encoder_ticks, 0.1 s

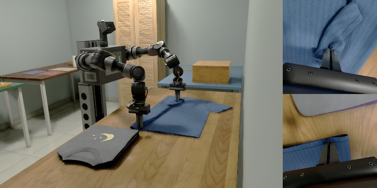R joints 102 34 -130 60 -66 25 -160, 629 -440 23, 0 0 -100, -99 -14 0, 4. L joints 101 -4 -125 56 -65 29 -110, 638 74 32, 0 0 -100, -99 -14 0, 3. Torso joints 622. Base. Camera 1278 -1471 527, -51 82 -26, 86 51 -4
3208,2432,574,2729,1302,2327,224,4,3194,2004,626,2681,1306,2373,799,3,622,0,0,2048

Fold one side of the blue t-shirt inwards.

3207,2432,573,2728,1302,2327,224,4,3225,2015,647,2720,1287,2374,814,0,622,0,0,2048
